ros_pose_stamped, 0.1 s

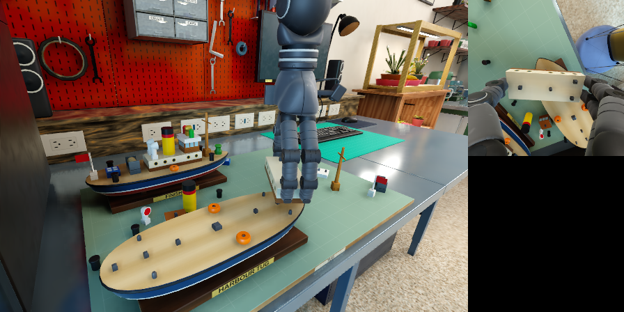R 600 -200 996, 0 -2 -100, -89 46 -1, 134, tips 0 -80 177, 15 76 178, -15 76 178. Camera 300 76 1174, 82 -44 -36, -47 -88 3
pose: {position: {x: 0.5998, y: -0.1997, z: 0.9961}, orientation: {x: 0.519, y: -0.854, z: 0.009, w: 0.006}}
gripper: {position: 0.1342}
thumb: {thumb_x: 0.0000, thumb_y: -0.0805, thumb_z: 0.1772}
index: {index_x: 0.0152, index_y: 0.0763, index_z: 0.1783}
middle: {middle_x: -0.0152, middle_y: 0.0763, middle_z: 0.1781}

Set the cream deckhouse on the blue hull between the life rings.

pose: {position: {x: 0.5943, y: -0.1692, z: 0.9957}, orientation: {x: 0.351, y: -0.936, z: 0.007, w: 0.008}}
gripper: {position: 0.1195}
thumb: {thumb_x: 0.0000, thumb_y: -0.0591, thumb_z: 0.1807}
index: {index_x: 0.0152, index_y: 0.0594, index_z: 0.1804}
middle: {middle_x: -0.0152, middle_y: 0.0581, middle_z: 0.1802}
